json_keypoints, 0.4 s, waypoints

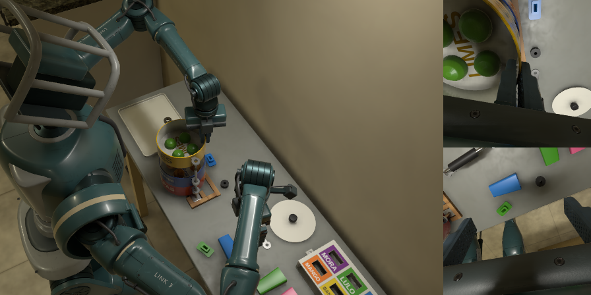R 380 -280 247, 1 0 -100, -12 -99 0, 110. L 404 31 208, 0 0 -100, 95 -30 0, 4. Base. Camera 63 -684 1214, 29 53 -80, 90 -44 4
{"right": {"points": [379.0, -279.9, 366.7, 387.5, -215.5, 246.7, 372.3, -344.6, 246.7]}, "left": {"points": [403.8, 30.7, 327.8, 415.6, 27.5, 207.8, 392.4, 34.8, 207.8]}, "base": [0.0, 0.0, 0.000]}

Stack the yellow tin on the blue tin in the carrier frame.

{"right": {"points": [378.6, -279.8, 366.8, 387.2, -215.4, 246.7, 371.9, -344.5, 246.8]}, "left": {"points": [405.2, 31.7, 317.2, 412.9, 28.6, 197.1, 393.5, 34.7, 197.4]}}
